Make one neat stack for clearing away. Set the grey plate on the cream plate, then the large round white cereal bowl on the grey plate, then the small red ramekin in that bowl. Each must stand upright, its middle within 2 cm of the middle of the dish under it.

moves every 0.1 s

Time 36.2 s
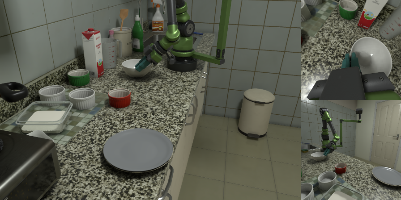C526 R484604539429570510484470594005e521495570

hold
hold
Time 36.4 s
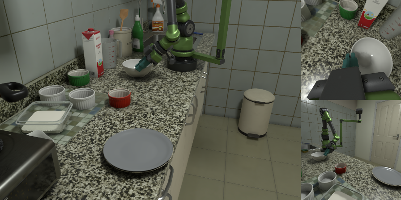C526 R484604539429570510484470594005e521495570

hold
R500495500
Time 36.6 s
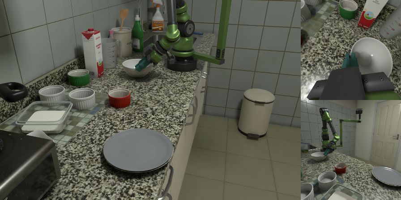C526 R484604539429570510484470594005e522495570

R500488500
R500479498501500501500
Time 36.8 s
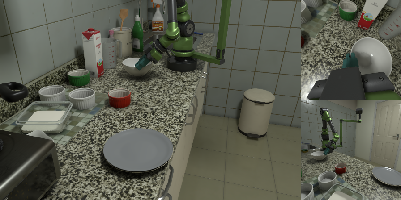C526 R484601539429570510484470594005e523494572

R501469494502499501500
R502467486501497501500
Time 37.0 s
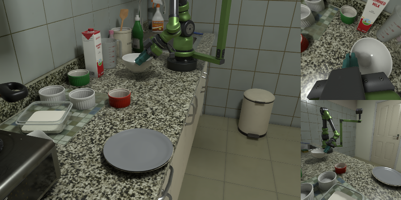C526 R485594538429570510484470594005e528492577

R504473476501494500500
R505482464501490500500
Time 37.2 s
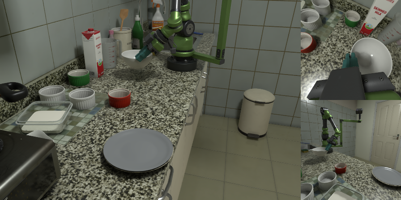C526 R486589532429570507479470593005e532490579

R507490455500485501500
R508496450500482501500
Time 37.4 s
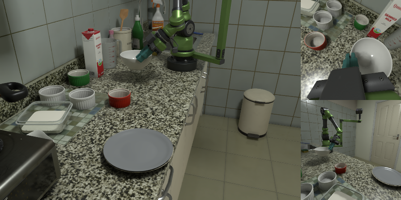C526 R487587522428569498468470590005e531491577

R508497449501481500500
R508497449501481500500
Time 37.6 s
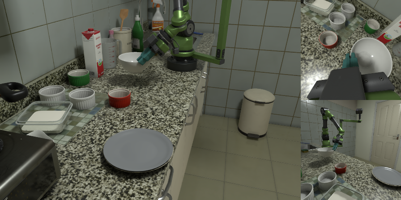C526 R489587510429570488456470584005e528492574

R508497449500481500500
R509497449500481501500
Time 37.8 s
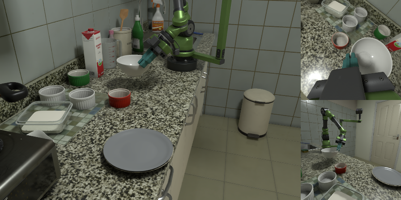C526 R491587500432570478444470577005e526494571

R509497450500481501500
R509497450501481501500
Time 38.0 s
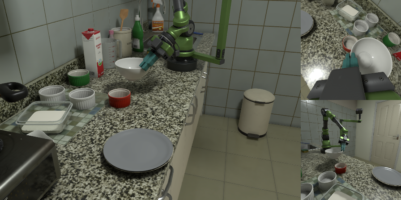C526 R493586489435570469434470569005e524496567

R509497450501481500500e485512483
R509497450500481500500
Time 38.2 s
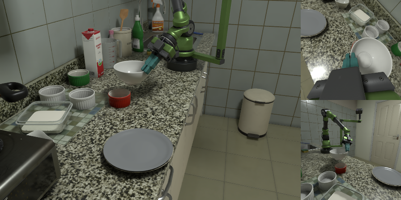C526 R495586478441570460425470559005e521498563

R509497451500481501500
R510496450500481501500
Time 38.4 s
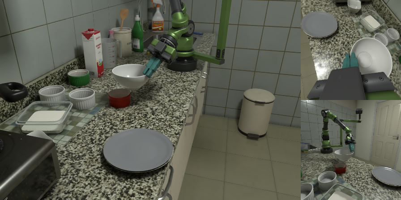C526 R497585467447570452417470547005e518501560

R510496450500481501500
R510497451500481501500
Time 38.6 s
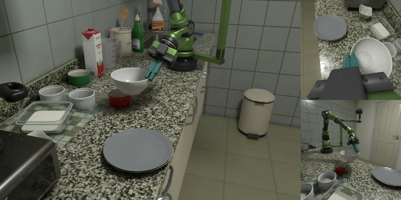C526 R499585457454570445412470535005e516504556

R511498451500481501500
R511498451500481500500
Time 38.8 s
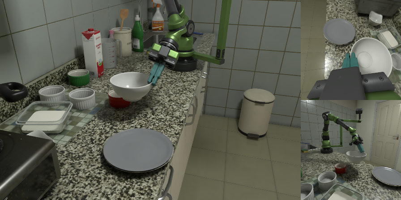C526 R501585446462570439407470523005e513509551

R511498451500481500500
R510498451500481501500e486533476
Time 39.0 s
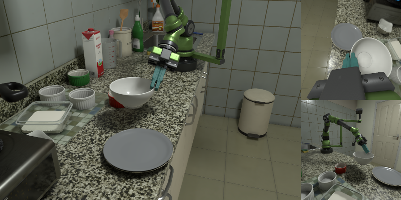C526 R504585436471570435405470509005e510514547

R511498451500481501500e488538474
R511499451499481501500e492542472
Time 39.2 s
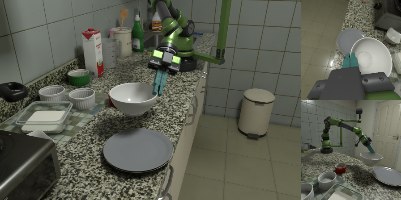C526 R506585425481570432405470496005e507523541

R512500451499481501500
R510504457499483501500
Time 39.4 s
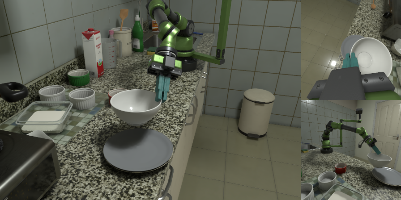C526 R509585415490570429406470483005e507533535

R508510466499485501500
R505514477499488501500
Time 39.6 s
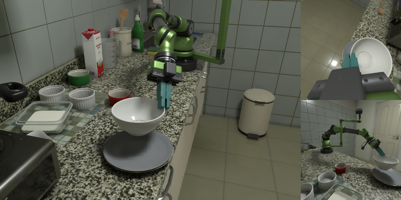C526 R510588409498570429409470473005e509542529

R503516488500491501500
R501512496499494501500
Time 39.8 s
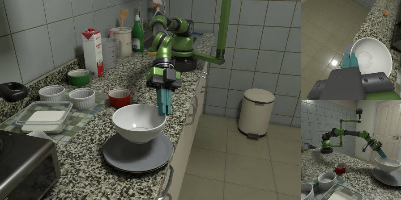C526 R511592407502570429410470468005e511548526

hold
hold
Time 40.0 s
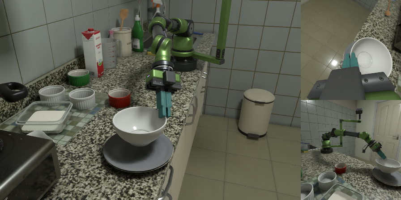C526 R511593407503570428411469467005e510549526

hold
hold
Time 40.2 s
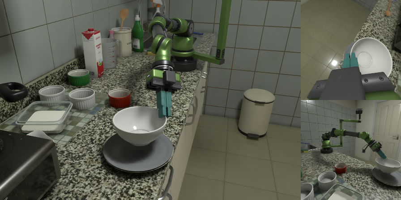C526 R511593407503570428411469467005e510549526

R499504498
R498510498
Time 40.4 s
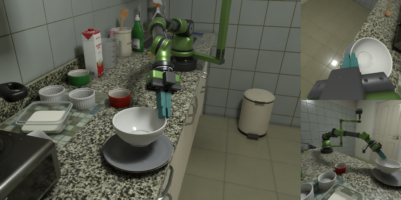C526 R511594407503570428411469467005e510550526

R498515498
R498515498
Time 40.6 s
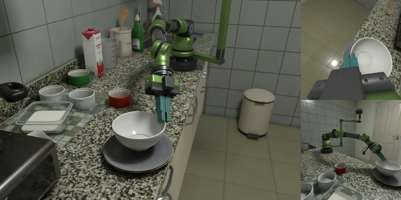C526 R510597407503570428411469467005e510552526

R500512498
R500508499
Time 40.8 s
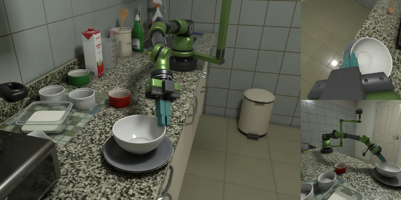C526 R510600406503569428411469467005e511553525

R499505500
R499503500500500500521
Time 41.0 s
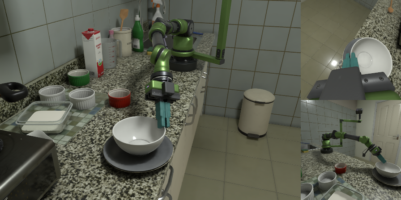C526 R510601406503569428411469467005e511554525

hold
hold
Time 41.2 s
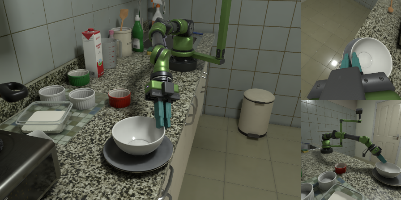C526 R510601406503570428411470467019e511554525

hold
R500501500
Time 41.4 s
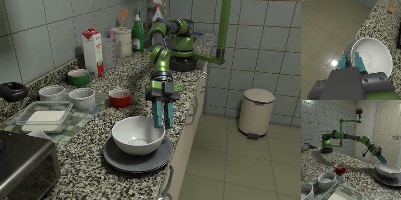C526 R510601406503569428411469467026e511554525

hold
hold
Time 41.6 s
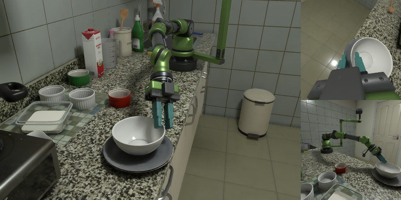C526 R510601406503569428411469467026e511554525

hold
R502492501
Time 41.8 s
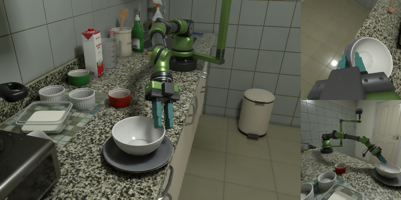C526 R510601406503570428411469467026e511554525

R505484502
R506476505500501500500
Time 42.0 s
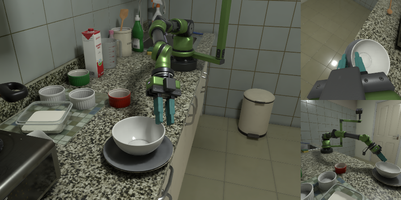C526 R511597407503569428411469467026e511552526

R506473509500502500500
R500477516499503499500e483473517
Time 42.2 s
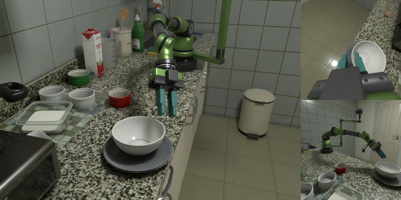C526 R513591409502569428410469469026e509546527

R493486525498505498500e476472525
R484494535497508496500
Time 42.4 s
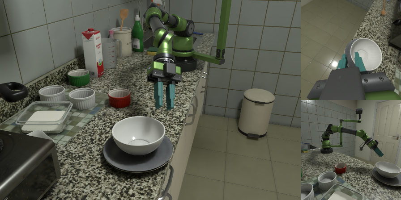C526 R510588415499568426408470473026e504540532

R479499544497511495500
R475503549497513494500
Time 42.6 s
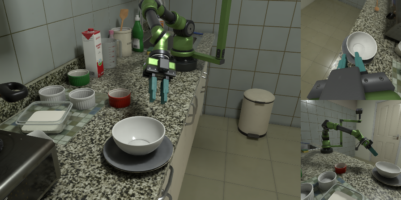C526 R505588425495566425405473482026e499532540

R475504551497513494500e496458538
R474504553497513494500e497464538
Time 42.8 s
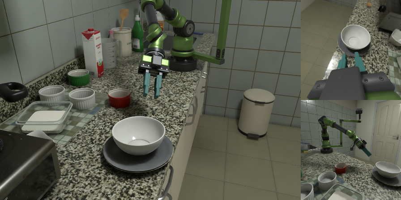C526 R501589433492565424403476490026e498523549

R475503553497513494500e490475540
R474503552496513494500e482487542
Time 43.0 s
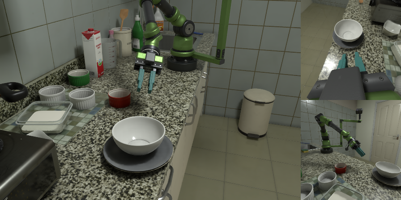C526 R494589447487563423402481502026e496517557

R474503551496514494500
R475503551496514494500
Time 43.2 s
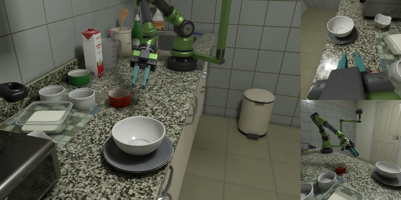C526 R489590458481561423402486512026e492515566

R476503549496513495500
R478507542496511496500
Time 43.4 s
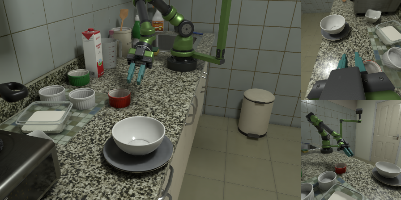C526 R484591469477560423403489521026e487516576

R483511532497509496500
R489514519498507497500
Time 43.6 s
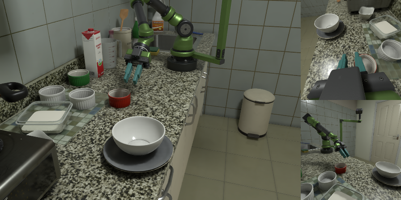C526 R480594475474559424404493528026e483518583

R495515508499505498500
R498510502499503499500
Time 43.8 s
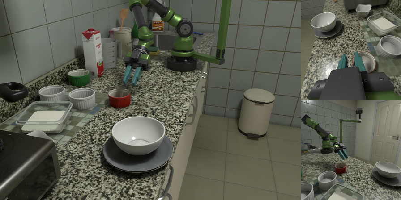C526 R480597476472559424405494530026e481521584

hold
R500500500
